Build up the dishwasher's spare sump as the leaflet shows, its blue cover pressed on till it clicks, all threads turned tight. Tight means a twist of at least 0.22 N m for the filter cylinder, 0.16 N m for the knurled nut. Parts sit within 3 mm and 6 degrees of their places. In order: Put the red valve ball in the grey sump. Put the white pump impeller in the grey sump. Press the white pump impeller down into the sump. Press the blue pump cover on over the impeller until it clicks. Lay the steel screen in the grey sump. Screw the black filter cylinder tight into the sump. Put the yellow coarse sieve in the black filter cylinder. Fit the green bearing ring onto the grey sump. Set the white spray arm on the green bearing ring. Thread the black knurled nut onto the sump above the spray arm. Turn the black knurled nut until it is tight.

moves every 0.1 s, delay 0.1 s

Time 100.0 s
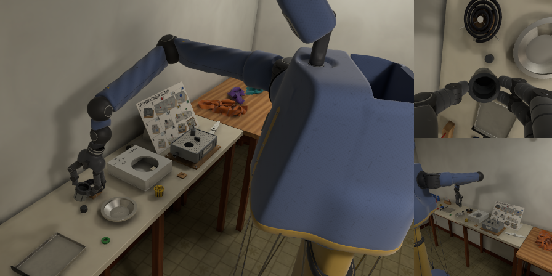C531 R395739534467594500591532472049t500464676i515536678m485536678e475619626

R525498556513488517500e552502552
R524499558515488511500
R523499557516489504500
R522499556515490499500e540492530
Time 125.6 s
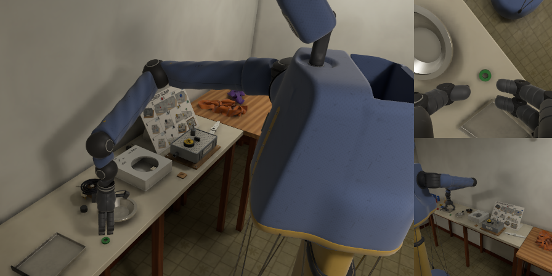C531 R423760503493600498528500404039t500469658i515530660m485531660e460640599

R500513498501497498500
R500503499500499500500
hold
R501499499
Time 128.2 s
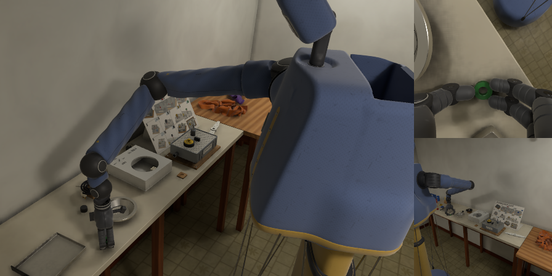C531 R422779501500600500535500406021t500476659i515520661m485520660e459650593

Rt500503498
Rt500503499
Rm500498499
hold
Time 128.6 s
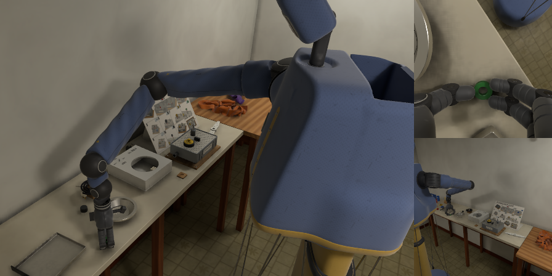C531 R422779501500600500535500406021t500476658i515520660m485520660e459650593

Ri500497499
hold
R501495499
R501486499m500497499
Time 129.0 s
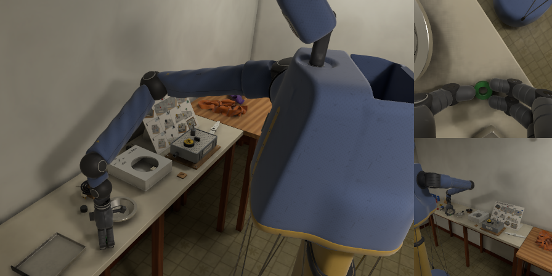C531 R422779501500600500535500406021t500476658i515519660m485520660e459650593

R502474502499501502500t500503499i500497499
R505463507499501506500e505479523
R508455512498502512500e511475535
R509448518496503518500e520474548
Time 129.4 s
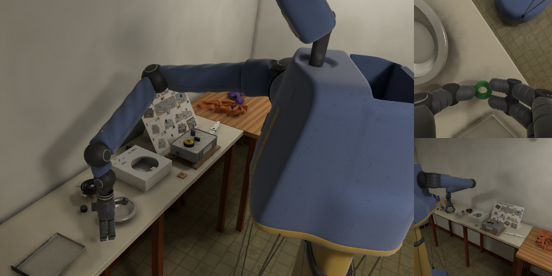C531 R423767504493600499534501406021t500476659i515519660m485519660e460644598

R510448526495504523500m500497499e530478559
R508450533496504525500e536482562
R506457541497504524500e543489560
R502467549499504522500e549494558
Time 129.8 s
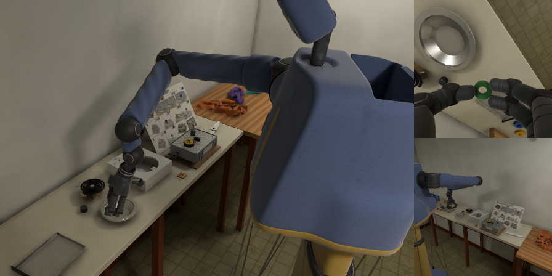C531 R426745516460592495527506404021t500476659i515519660m485519660e472634620

R499478555502505517500e548496553
R496487558504505509500e544495543
R493494559504505503500e542493538
R492498559504505501500e540491534
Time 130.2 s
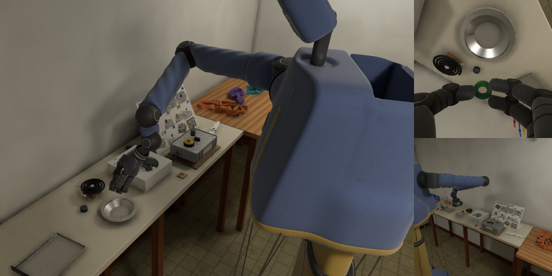C531 R425737540443582501519514403021t500476659i515519660m485519660e491630641

R493499559504506501500i500498499m500498499
R493498560505506501500
R493498560505505501500e538494526
R492498559504505501500e537493523
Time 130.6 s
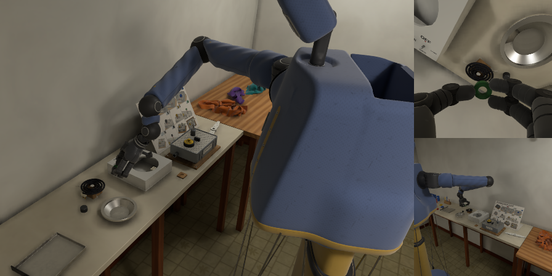C531 R421737567443581511510520403021t500476659i515519660m485519660e507627654

R494498558504505501500e536493522
R499499559504505501500
R505499559504506500500
R512499558504506500500
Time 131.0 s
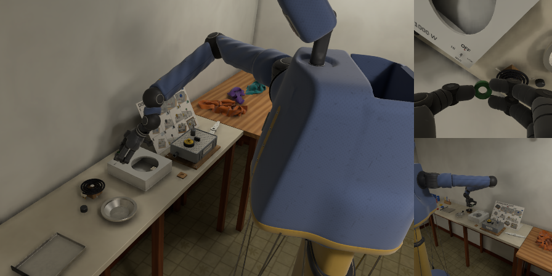C531 R419737590443580518504525403021t500476659i515519660m485519660e523624663

R520498555504505499500e541493517
R527498553504505499500
R534498549504505498500
R540498544503505497500
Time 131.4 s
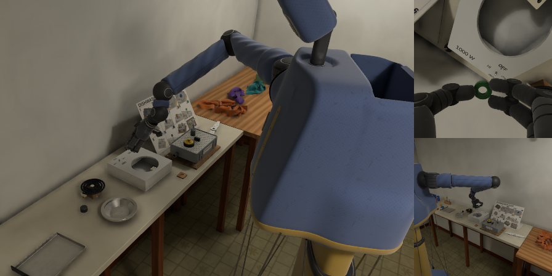C531 R429737619447580528496530405021t500476659i515519660m485519660e541621671

R543498542503506497500
R544499540503506497500
R544499539503505497500
R545498540503505497500
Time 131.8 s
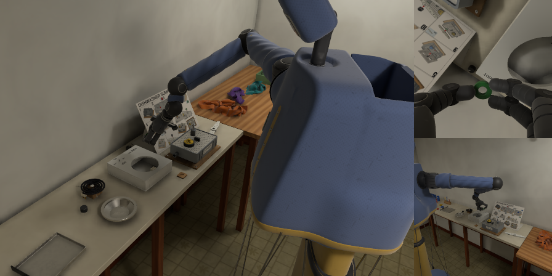C531 R448737637453581535490534407021t500476659i515519660m485519660e562620676

R545498541502506496500
R545498541500506493500
R545498541495505489500m500497499
R543498541489505485500
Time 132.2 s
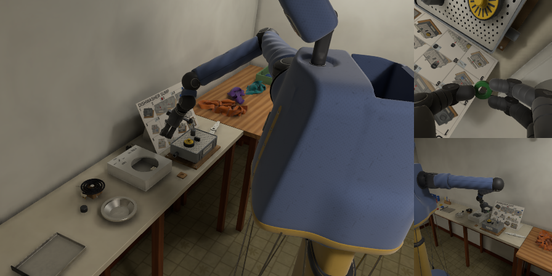C531 R466737653460583539486536408021t500476659i515519660m485519660e583617677

R543498543485505482500
R543497543482504481500
R541497540481504483500
R537498536483504486500e509501499
